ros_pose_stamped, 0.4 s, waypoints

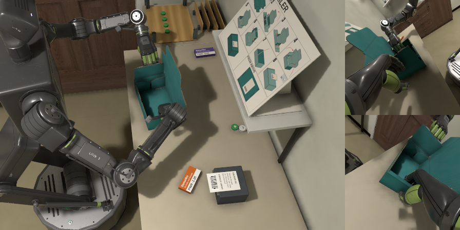R 470 -109 29, 0 0 -100, 3 100 0, 3, tips 16 40 122, 22 58 124, 4 58 124, -13 59 121, -27 59 109. L 479 184 101, -1 -25 -97, -1 97 -25, 40, tips 15 -19 125, 21 -74 126, 4 -74 125, -13 -75 121, -28 -77 109. Base. Camera 204 -891 1184, 22 56 -80, 94 -33 2
right_pose: {position: {x: 0.4705, y: -0.1092, z: 0.0295}, orientation: {x: -0.017, y: -1.000, z: 0.002, w: 0.002}}
right_gripper: {position: 0.0034}
right_thumb: {thumb_x: 0.0155, thumb_y: 0.0398, thumb_z: 0.1223}
right_index: {index_x: 0.0217, index_y: 0.0578, index_z: 0.1242}
right_middle: {middle_x: 0.0037, middle_y: 0.0585, middle_z: 0.1241}
right_ring: {ring_x: -0.0127, ring_y: 0.0592, ring_z: 0.1205}
right_little: {little_x: -0.0274, little_y: 0.0590, little_z: 0.1092}
left_pose: {position: {x: 0.4786, y: 0.1844, z: 0.1005}, orientation: {x: 0.002, y: -0.992, z: 0.127, w: 0.005}}
left_gripper: {position: 0.0397}
left_thumb: {thumb_x: 0.0150, thumb_y: -0.0195, thumb_z: 0.1246}
left_index: {index_x: 0.0212, index_y: -0.0742, index_z: 0.1255}
left_middle: {middle_x: 0.0039, middle_y: -0.0741, middle_z: 0.1254}
left_ring: {ring_x: -0.0125, ring_y: -0.0750, ring_z: 0.1215}
left_little: {little_x: -0.0276, little_y: -0.0766, little_z: 0.1092}
base: {forward: 0.0000, left: 0.0000, turn_left: 0.000}

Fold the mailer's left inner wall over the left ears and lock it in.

right_pose: {position: {x: 0.4699, y: -0.1100, z: 0.0226}, orientation: {x: -0.018, y: -1.000, z: 0.001, w: 0.004}}
right_gripper: {position: 0.0000}
right_thumb: {thumb_x: 0.0193, thumb_y: 0.0697, thumb_z: 0.1070}
right_index: {index_x: 0.0200, index_y: 0.0415, index_z: 0.1168}
right_middle: {middle_x: 0.0044, middle_y: 0.0516, middle_z: 0.1213}
right_ring: {ring_x: -0.0124, ring_y: 0.0567, ring_z: 0.1196}
right_little: {little_x: -0.0273, little_y: 0.0573, little_z: 0.1085}
left_pose: {position: {x: 0.4775, y: 0.1385, z: 0.1038}, orientation: {x: 0.002, y: -0.983, z: 0.183, w: 0.007}}
left_gripper: {position: 0.0406}
left_thumb: {thumb_x: 0.0151, thumb_y: -0.0191, thumb_z: 0.1248}
left_index: {index_x: 0.0208, index_y: -0.0744, index_z: 0.1255}
left_middle: {middle_x: 0.0034, middle_y: -0.0749, middle_z: 0.1254}
left_ring: {ring_x: -0.0125, ring_y: -0.0756, ring_z: 0.1214}
left_little: {little_x: -0.0275, little_y: -0.0765, little_z: 0.1092}
base: {forward: -0.0009, left: 0.0005, turn_left: 0.000}
